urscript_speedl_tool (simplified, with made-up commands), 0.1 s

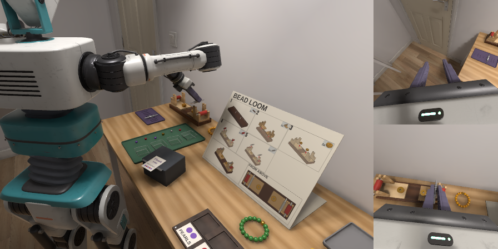R 47 454 1129, 55 76 35, 53 0 -84, 11. L -641 272 1204, 24 71 66, 94 0 -34, 46. Camera 586, -1 47 88, 100 2 0

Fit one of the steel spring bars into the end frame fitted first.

right: speedl(in_tool([0.003, 0.015, 0.023, 0.00, 0.00, 0.00]), a=5)
right: rq_move(254)
left: speedl(in_tool([0.000, 0.000, 0.000, 0.00, 0.00, 0.00]), a=5)
left: rq_move(163)
